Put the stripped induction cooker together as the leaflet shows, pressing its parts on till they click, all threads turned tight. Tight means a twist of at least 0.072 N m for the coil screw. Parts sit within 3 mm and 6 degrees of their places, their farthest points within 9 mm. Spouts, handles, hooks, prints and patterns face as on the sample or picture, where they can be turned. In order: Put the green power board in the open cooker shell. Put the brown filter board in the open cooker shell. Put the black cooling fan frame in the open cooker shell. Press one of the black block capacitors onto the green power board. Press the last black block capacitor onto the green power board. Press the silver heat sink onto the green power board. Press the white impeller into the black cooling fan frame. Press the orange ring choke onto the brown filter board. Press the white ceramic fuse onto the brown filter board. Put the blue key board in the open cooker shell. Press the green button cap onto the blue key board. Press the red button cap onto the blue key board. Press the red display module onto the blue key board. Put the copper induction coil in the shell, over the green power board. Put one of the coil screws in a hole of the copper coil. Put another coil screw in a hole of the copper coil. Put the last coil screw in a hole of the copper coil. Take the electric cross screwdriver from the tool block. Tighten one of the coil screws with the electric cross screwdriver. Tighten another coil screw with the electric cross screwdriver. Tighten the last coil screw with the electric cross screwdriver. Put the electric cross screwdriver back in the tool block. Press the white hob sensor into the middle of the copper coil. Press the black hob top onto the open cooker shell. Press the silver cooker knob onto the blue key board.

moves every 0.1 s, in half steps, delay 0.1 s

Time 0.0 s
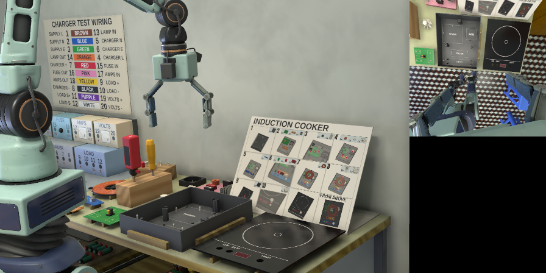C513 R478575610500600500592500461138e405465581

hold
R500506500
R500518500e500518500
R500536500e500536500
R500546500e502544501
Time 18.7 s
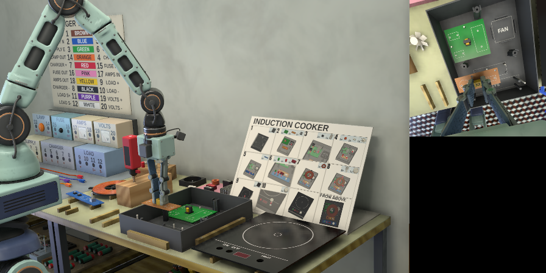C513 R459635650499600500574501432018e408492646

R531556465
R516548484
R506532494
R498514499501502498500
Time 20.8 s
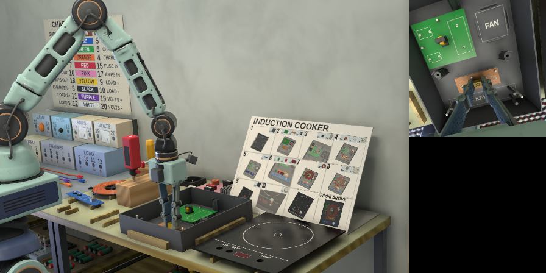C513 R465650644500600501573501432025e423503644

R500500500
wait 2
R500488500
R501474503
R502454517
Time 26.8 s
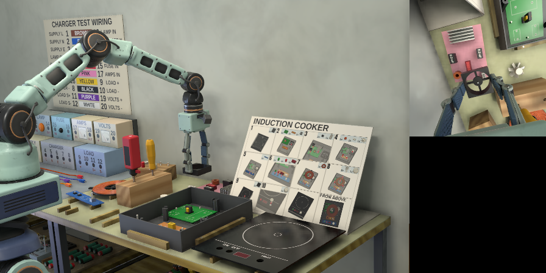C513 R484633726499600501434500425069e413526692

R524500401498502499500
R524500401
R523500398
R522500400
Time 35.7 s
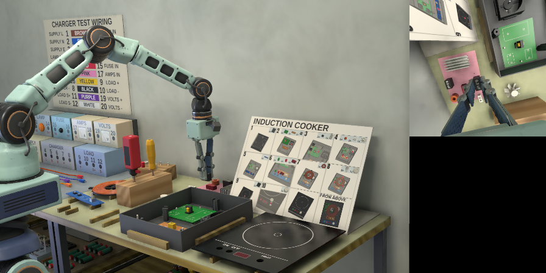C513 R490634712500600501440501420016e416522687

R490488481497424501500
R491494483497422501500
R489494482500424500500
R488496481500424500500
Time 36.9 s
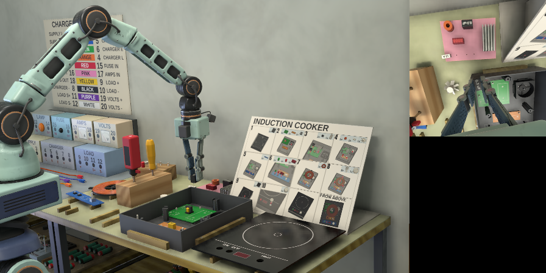C513 R481632698500600500590500456016e419508668

R489504480502424501500
R488506481500422500500
R489506482500424500500
R489510482500422500500
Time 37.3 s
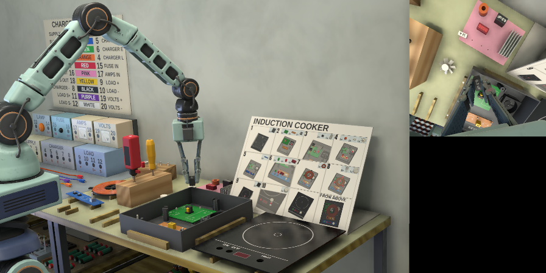C513 R479633695500600500600500506016e420506662

R489510482500422500500
R490510485500422500500
R490514485500428500500e509500480
R487536479500448500500e511508488
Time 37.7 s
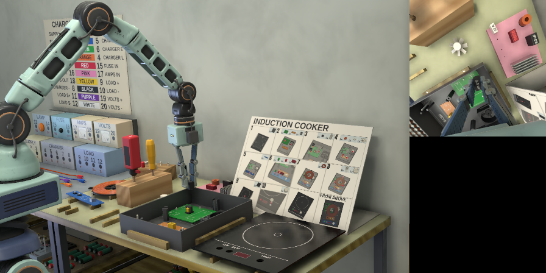C513 R477635691500600500580500560016e422506656

R483556474500476500500
R489552480500492500500
R496534491500498500500
R499516497
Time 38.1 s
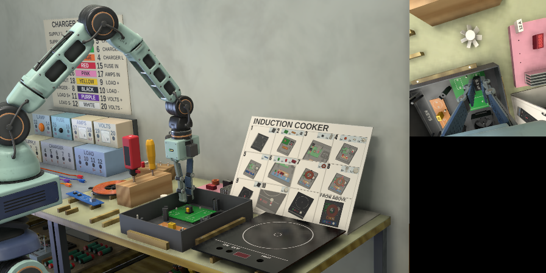C513 R474645687500600500568500573016e426508654

hold
hold
R499502502
R499504502
R500506500
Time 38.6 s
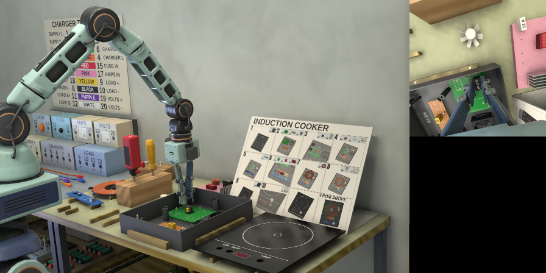C513 R474647687500600500568500573016e427510655

R500508500
R500508500
R500508500
hold
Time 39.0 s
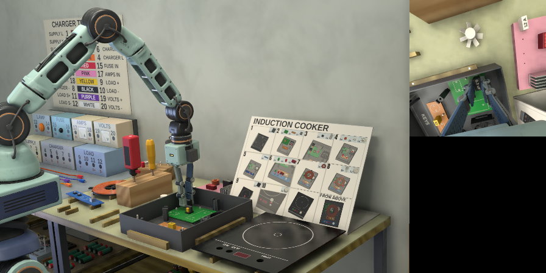C513 R474648687500600500568500573016e427510655

R500502500
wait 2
R500510500
R500518500
R500526500
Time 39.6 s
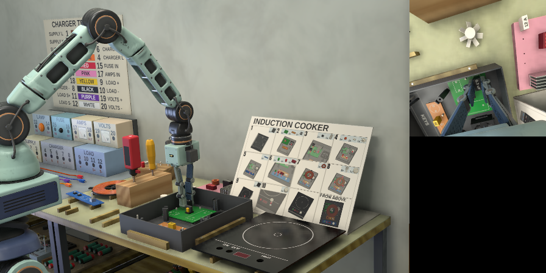C513 R474649687500600500568500573016e428511656

R500532500
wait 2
R500532500
R500534500
hold
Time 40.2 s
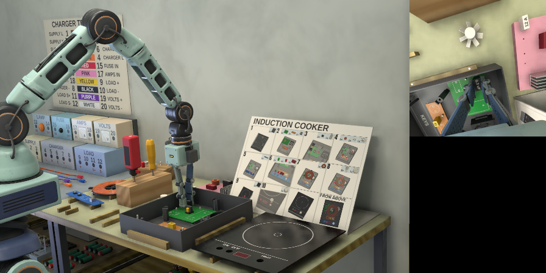C513 R474649687500600500568500573016e428511656

hold
R500518500
R500506500
R500502500
R500502500500500500510
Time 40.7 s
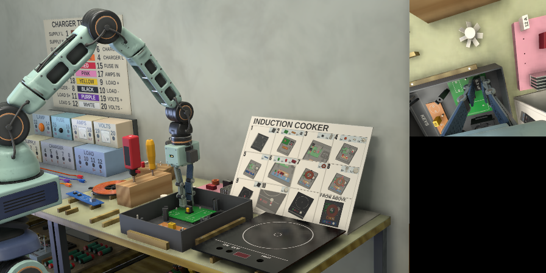C513 R474649687500600500568500573016e428511655

R500502500500500500509
hold
hold
hold
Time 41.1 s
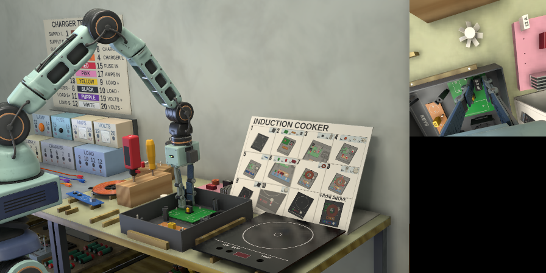C513 R474649687500600500568500573026e428511656

hold
R500488500
R500472500
R500450500
R500436500
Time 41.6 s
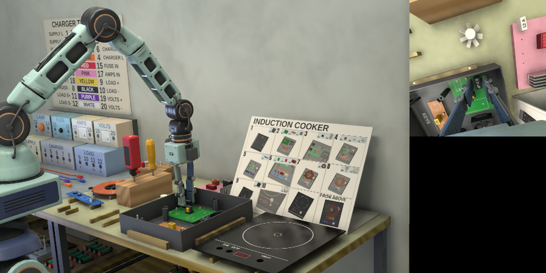C513 R474646687500600500568500573026e426509655

R500444500
R500464500
R500482500
hold
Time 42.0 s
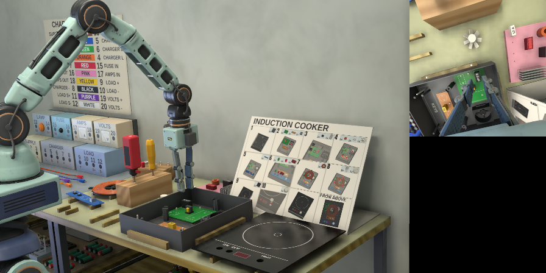C513 R474635687500600500568500573026e421503652

hold
hold
hold
hold
B500496500
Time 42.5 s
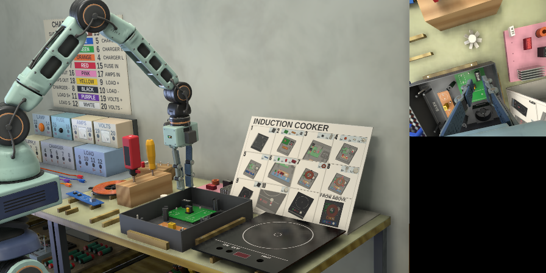C513 R474634687500600500568500573025e421503652

B500488500
B500480500
B499475500
B499470501
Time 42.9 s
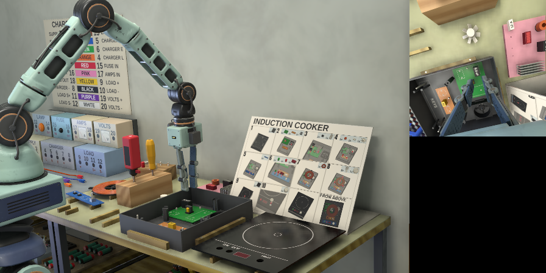C513 R478634683500600500568500573026e424503649

B500469501
B500469500
B500473500
B499478500
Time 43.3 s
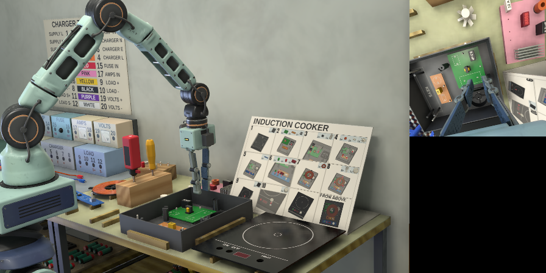C513 R488634673500600500568500573026e434503640

B500485500
B500493500
hold
hold
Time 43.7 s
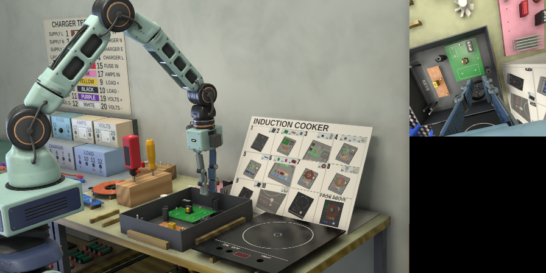C513 R492634670500600500568500573026e439503635

hold
hold
hold
R499488502
R501478507
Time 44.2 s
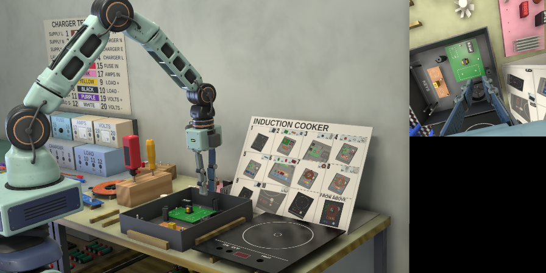C513 R492634670500600500568500573026e439503635

R508472530
R516474557500502500504
R521488581
R524504596500504500500
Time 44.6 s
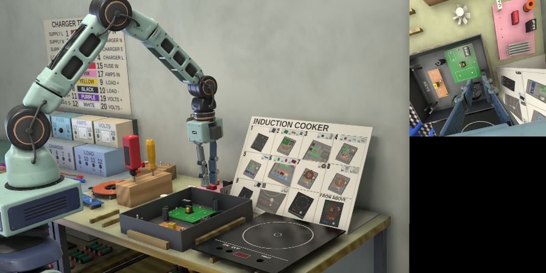C513 R494629676500600500568500573027e438503637

R526516604500504500500
R527520603
R527520603501502498500
R527520603501504498500
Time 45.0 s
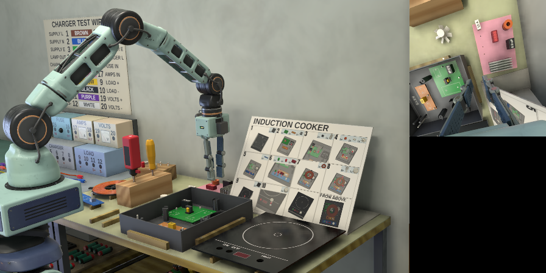C513 R499631698500600500570501572029e443514649

R526520604501504498500
R524522599503504499500
R524524592
R522524575501502498500
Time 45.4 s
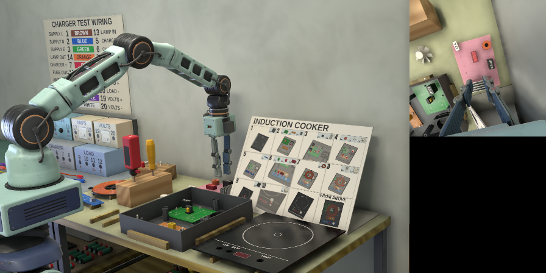C513 R505636722499600500572501569030e448538666

R514522549
R507520525
R505510507
R502502504
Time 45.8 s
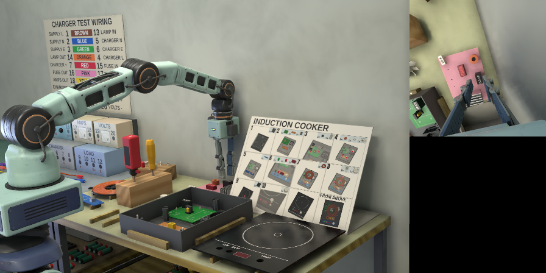C513 R508640731500600499573501569030e448549671

hold
hold
hold
hold
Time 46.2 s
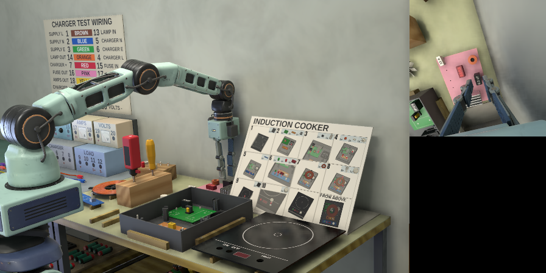C513 R508641732500600500573500569030e448549671

R502508501
R502516501
R502526501
R500532500
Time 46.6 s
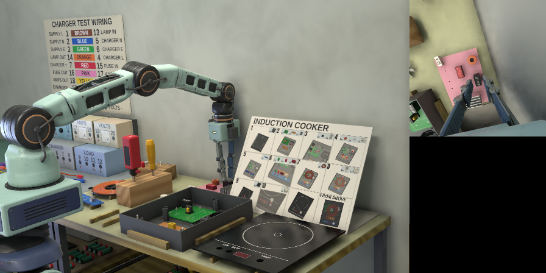C513 R508644732500600500573500569030e449551671

R500530500
R500520500
hold
R500502500
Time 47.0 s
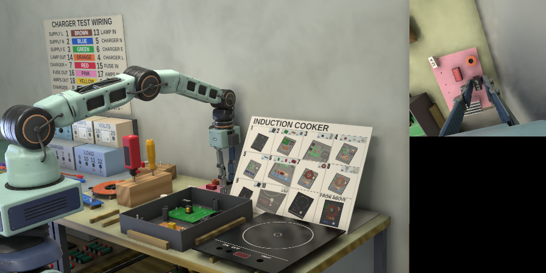C513 R508648732500600500573500569030e449554671

hold
R500500500500500500479
hold
hold
hold
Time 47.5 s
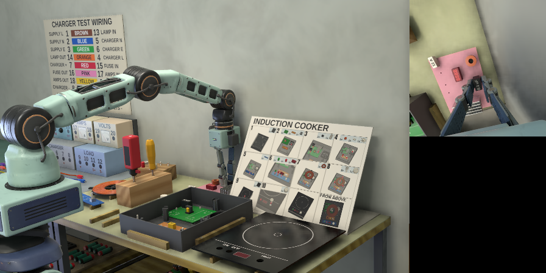C513 R508648732500600500573500569018e449554671

hold
hold
hold
hold
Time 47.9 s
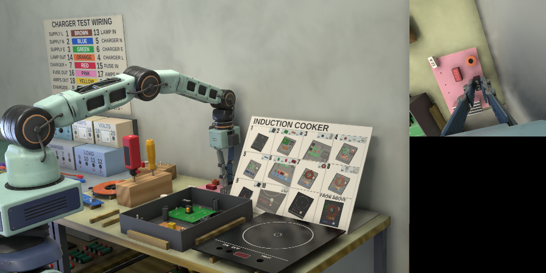C513 R508648732500600500573500569016e449554671

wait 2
R500490500
R499476497
R493454492
R488438484502504501500
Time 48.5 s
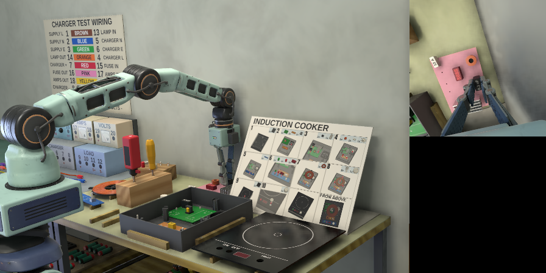C513 R508646732500600500573500569016e449552671

R480442475502526501500
R473458466499550502500
R471474463499566502500
R472484464499572502500
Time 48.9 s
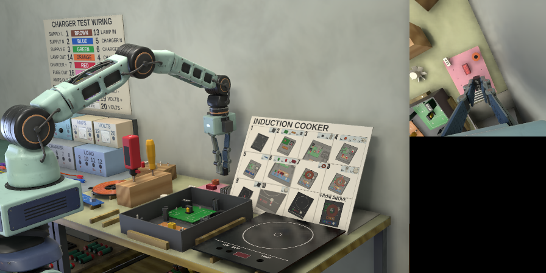C513 R504635727500600501584499554016e446535667

R472490461499576502500
R468496459499574502500
R466498455499574502500
R465498452499574502500
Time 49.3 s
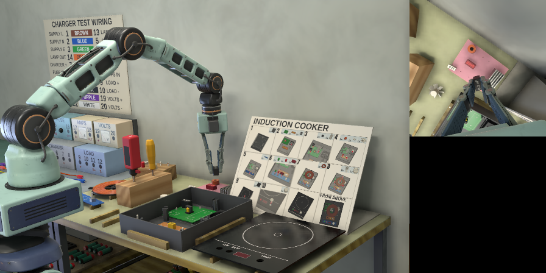C513 R497632718500600501600500500016e440523664

R463500451500576500500
R464500454498574499500
R464500454497574501500
R463500451499574502500e462468499
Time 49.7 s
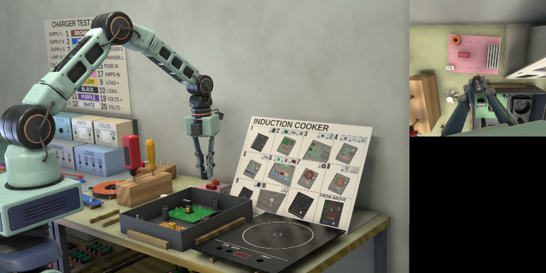C513 R489632707501600500581500441016e431511662

R463500451499574502500
R464500454499574502500
R465500452499576502500
R463500451499574502500
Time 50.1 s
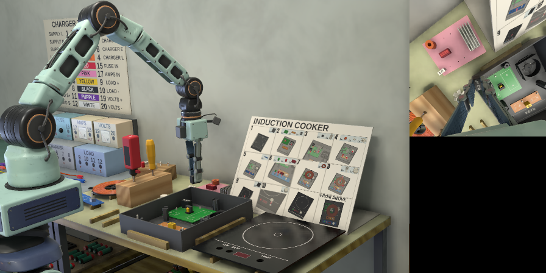C513 R481633697500600500543500410016e424506661

R464500454500574500500
R465502457500574500500
R466506458499574502500
R472510461499574502500
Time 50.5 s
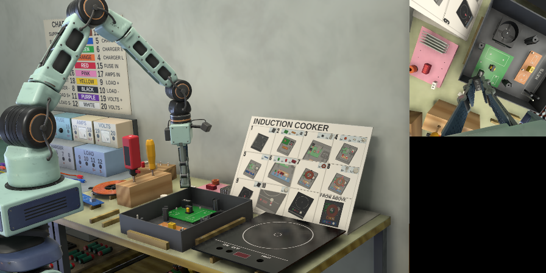C513 R473633687500600501487501401016e417501660

R473516466499574502500
R474522469499572502500
R476540470499544502500
R479554472498514499500
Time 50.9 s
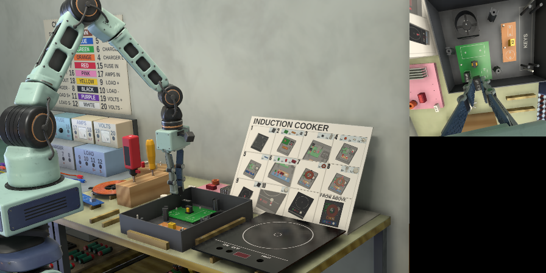C513 R467636679499600501437500422016e413500661

R488548481
R495532493500500500500
R499516497
R500506500
